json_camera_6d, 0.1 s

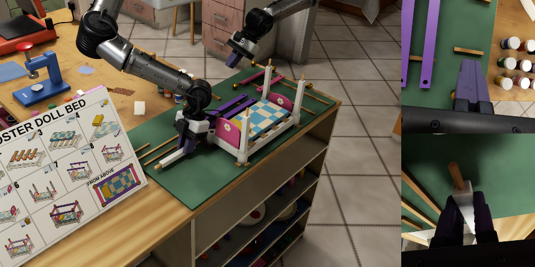R -45 41 1175, -24 89 39, 69 44 -58, 16. L 106 -246 1370, -55 79 27, -67 -61 42, 0. Base. Camera 817, 1 -78 -63
{"right": {"position": [-0.045, 0.041, 1.175], "rotation": [0.688, -0.134, 0.713, 0.686, 0.439, -0.580], "gripper": 0.016}, "left": {"position": [0.106, -0.246, 1.370], "rotation": [-0.501, -0.046, -0.864, -0.672, -0.608, 0.422], "gripper": 0.000}, "base": [0.000, 0.000, 0.000]}

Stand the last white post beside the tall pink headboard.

{"right": {"position": [-0.041, 0.024, 1.166], "rotation": [0.764, -0.100, 0.637, 0.621, 0.382, -0.684], "gripper": 0.000}, "left": {"position": [0.106, -0.246, 1.370], "rotation": [-0.501, -0.046, -0.864, -0.672, -0.608, 0.422], "gripper": 0.000}, "base": [0.000, 0.000, 0.000]}
